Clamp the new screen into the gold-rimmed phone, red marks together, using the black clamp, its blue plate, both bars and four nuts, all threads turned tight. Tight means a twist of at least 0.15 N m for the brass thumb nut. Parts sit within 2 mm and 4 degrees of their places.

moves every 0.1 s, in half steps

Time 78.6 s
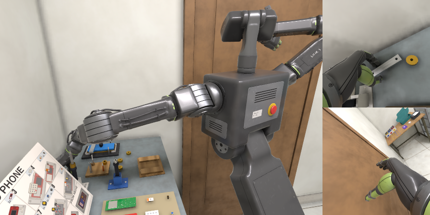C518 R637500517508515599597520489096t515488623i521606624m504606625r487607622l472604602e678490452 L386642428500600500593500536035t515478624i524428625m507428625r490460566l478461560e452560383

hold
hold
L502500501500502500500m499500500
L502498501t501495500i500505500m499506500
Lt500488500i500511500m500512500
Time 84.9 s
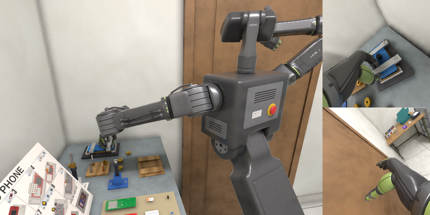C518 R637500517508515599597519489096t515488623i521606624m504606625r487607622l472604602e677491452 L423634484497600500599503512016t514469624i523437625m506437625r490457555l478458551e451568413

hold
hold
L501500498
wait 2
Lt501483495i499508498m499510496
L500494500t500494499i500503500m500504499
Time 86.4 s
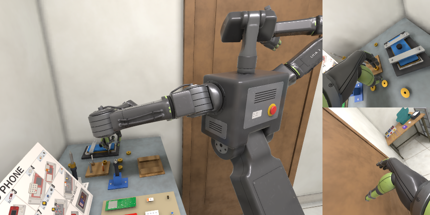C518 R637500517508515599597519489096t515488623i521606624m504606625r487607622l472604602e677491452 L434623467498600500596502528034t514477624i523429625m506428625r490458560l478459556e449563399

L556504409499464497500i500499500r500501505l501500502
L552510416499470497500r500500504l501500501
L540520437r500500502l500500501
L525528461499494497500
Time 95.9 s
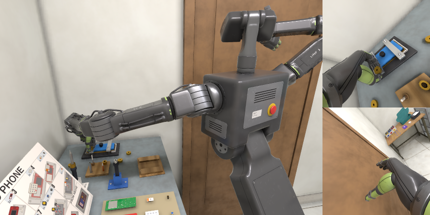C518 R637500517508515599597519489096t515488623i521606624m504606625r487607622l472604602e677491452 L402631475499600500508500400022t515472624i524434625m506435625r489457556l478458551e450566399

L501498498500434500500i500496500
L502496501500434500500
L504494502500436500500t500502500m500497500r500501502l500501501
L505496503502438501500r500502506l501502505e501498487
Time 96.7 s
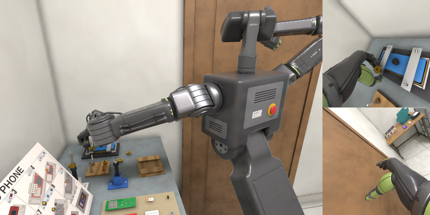C518 R637499517508515599597519489096t515488623i521606624m504606625r487607622l472604602e677491452 L402630475500600500590500456032t515477624i524430625m506430625r491461563l479461558e451566393

L501496503499402502500r500500502
L501496503499396502500r500500502
L501496503500396500500t500499500i500501500m500502500r499499502l500500501
L502498501500398500500t500497500
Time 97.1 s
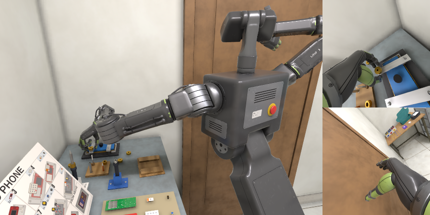C518 R637500517508515599597519489096t515488623i521606624m504606625r487607622l472604602e677491452 L402630475500600500598500521031t515476624i524430625m506430625r490460565l479461559e452573408

L504498502498398499500t500500501i500500501m500501500
L504498502498412499500t500491500i500509500m500505500
L506496501498434499500t500496500i500505500
L505496498497476501500t500495500i500506500m500505500
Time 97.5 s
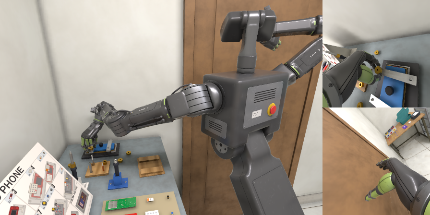C518 R637500517508515599597519489096t515488623i521606624m504606625r487607622l472604602e677491452 L402630476500600500564500577021t515471625i524435626m506435625r490460566l479461560e456576428

L503498499498520499500t500500499i499502500
L501498498500560500500t501494499i499505499m500502499r500500499l500500499e480496435
L501498498500588500500t501489497i499506498m500503498r500500497l500500497
L501498498501600498500l501500497
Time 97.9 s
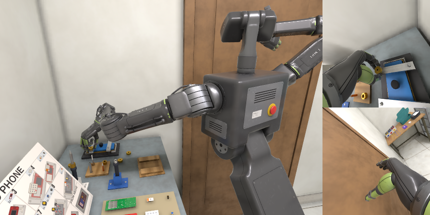C518 R637500517508515599597519489096t515488623i521606624m504606625r487607622l472604602e677491452 L402630475500600499593501537019t515470624i524435626m506436625r490460564l478461558e453575416

L501498498501602498500t501489497i499506498m500503499r500500497
L500498500500602500500t501488497i499507498m500504499r500500497l501499498
L500498500500602500500t501487496i498508497m500505498l501500498e494464422
L500498500501596498500r500500497l500500498
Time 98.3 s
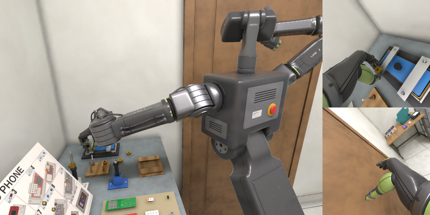C518 R637499517508515599597519489096t515488623i521606624m504606625r487607622l472604602e677491452 L402630475499600498593500463018t515469624i524435625m506437625r490460561l479460555e451569397

L502498501501588498500l500500498
L502498501501580498500i499509498r500499497l500500498e499478473
L502498501503574499500t500488497l500499498
L501496503503568499500
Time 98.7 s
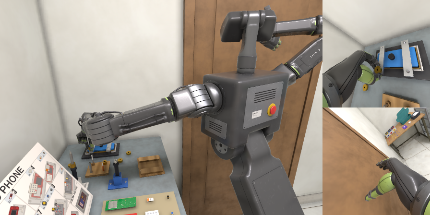C518 R636500517508515599597519489096t515488623i521606624m504606625r487607622l472604602e678491452 L402630475499600500557500418018t515469624i524435626m506436625r490459558l478459553e451565390

L501496503500566500500r500499498l500499498
L502498501500566500500t501489497i499508498m500504499
L502498501500568500500t501492497i499506498m500503499r500499499l500499499
L502498501500568500500r500498499
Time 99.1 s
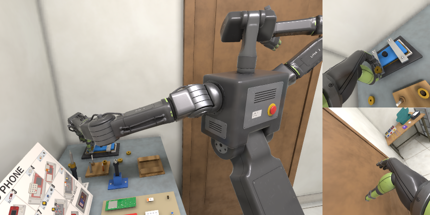C518 R637500517508515599597519489096t515488623i521606624m504606625r487607622l472604602e678491452 L401630475499600500517500402019t514470624i524435626m506436625r490458556l478459551e451567395

L504498502500562500500t501492498
L504496502500546500500t501494499i499504499m500502499r500499500
L504496502500506500500t500498500i500501500m500501500r500501500
L503496499499468502500t500501500i500498500m500498500
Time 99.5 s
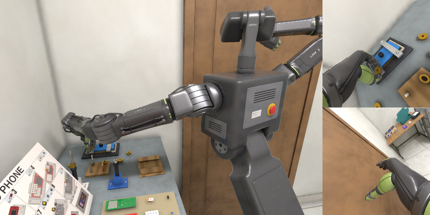C518 R636500517508515599598519489096t515488623i521606624m504606625r487607622l472604602e678491452 L401630475499600500493500400020t514471624i524435625m506436625r490458556l478458551e451570403

L504496497499444502500t500502499i500496500m500496500r500501500e499476442
L503498499500434500500t501504500i500494500m500495500
L503498499502432501500i500496500
L502498501500434500500r500501502l500501501
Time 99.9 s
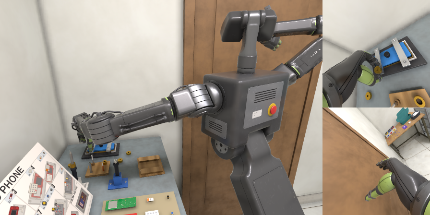C518 R637500517508515599597519489096t515488623i521606624m504606625r487607622l472604602e677491452 L402630475499600499539500408029t514475624i524430625m506431625r490458556l478458551e451565392

L502498501500436500500t500502500m500499500r500501506l501503503
L503498504500434500500m500499500l501502506e503506495
L504498502500426500500l501501504e506532505
L502498501499416502500t501501500r500500502e509546519
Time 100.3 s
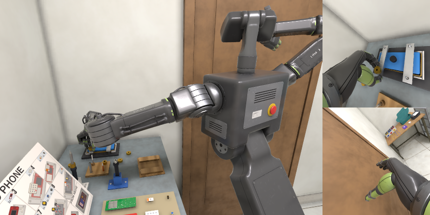C518 R637499517508515599597519489096t515488623i521606624m504606625r487607622l472604602e677491452 L402630475500600499580499439031t514476624i524430625m506430625r490459562l479461556e451567391

L500496500501406503500r500500502l500500502
L501496503501400503500
L501496503500396500500r500500502l500500502
L501498503498396499500i500501500m500501500r500501503l500500502
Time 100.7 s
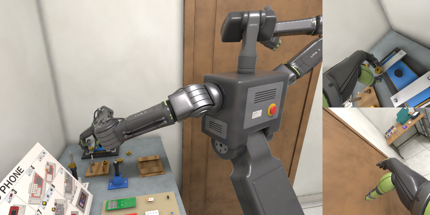C518 R637500517508515599597519489096t515488623i521606624m504606625r487607622l472604602e677491452 L402630475500600500600500500032t515477624i524430625m506430625r490459564l479461558e453575402

L502498501498396499500t500498500r500500502
L504498502498398499500t500493499i499504499m500503499r500500499l500500499
L505498503497412501500t500490500i500505500m500504500r499500500l501500500
L506498501497432501500t500497500e516490583
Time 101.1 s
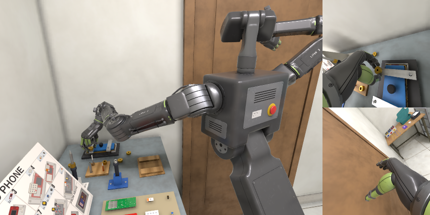C518 R637500517508515599597519489096t515488623i521606624m504606625r487607622l472604602e677491452 L402630476500600500571500571022t515470624i524433625m506434625r490460565l479461559e457579424

L504498500498470499500t500503501i500503501m500503501r500500501l500500501
L503498499498516499500i500499500m500504500
L501500498501556498500t500498499i499502499m500501499
L501500498501584498500t501491498i499505499m500502499r500500498l500500499
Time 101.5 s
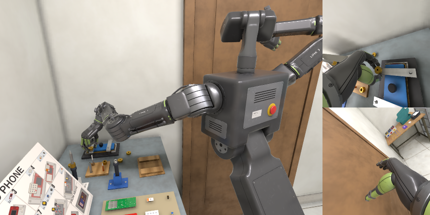C518 R637500517508515599597519489096t515488623i521606624m504606625r487607622l472604602e677491452 L402630475500600499583500556022t515471624i524434625m506435625r490460566l478461560e456579423

L501498498500600500500t501486496i499508498m500504498r500500497l501500497
L501498498500602500500t501487497m500505498r500500497e481472394
L501498498501602498500i499507498m500506498r500500497l501499497
L501498498501602498500t500488497r500500497
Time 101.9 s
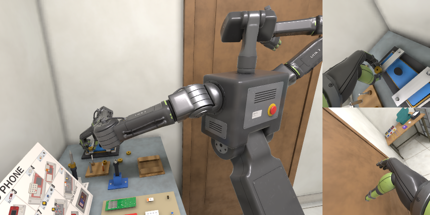C518 R637500517508515599597519489096t515488623i521606624m504606625r487607622l472604602e677491452 L402630475500600499599500483018t516469624i524435625m506436624r490460562l479460556e452574401

L500496500501598498500r500500497l500500498
L502496501501590498500r500500497l500500498
L502498501503582499500e497470470
L502498501503574499500r500499497l500499498
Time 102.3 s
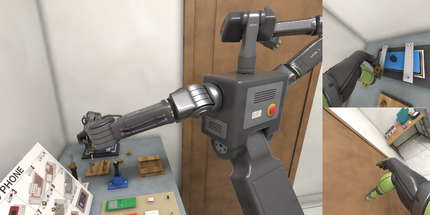C518 R636499517508515599598519489096t515488623i521606624m504606625r487607622l472604602e677491452 L402630475499600499568500426018t515469624i523435625m506436625r490460559l479460553e452568391

L500496500502568501500
L500496500502568501500
L501498503501568498500r499499499l500499498
L501498503501570498500
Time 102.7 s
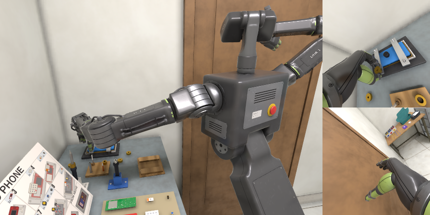C518 R637500517508515599597519489096t515488623i521606624m504606625r487607622l472604602e678491452 L402630475499600500524500403018t515469624i523436625m506436625r490459557l478459551e451569393

L502496501500568500500
L502498501500562500500r500498499
L504498502500552500500
L504496502500530500500
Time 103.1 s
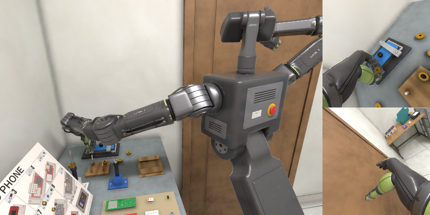C518 R636500517508515599597519489096t515488623i521606624m504606625r487607622l472604602e678491452 L401630475500600500483500402018t515470624i523436625m506436625r490457556l478458551e451572404

L504496502499510502500
hold
hold
L502498501499480502500t501491498i500504499m500503499
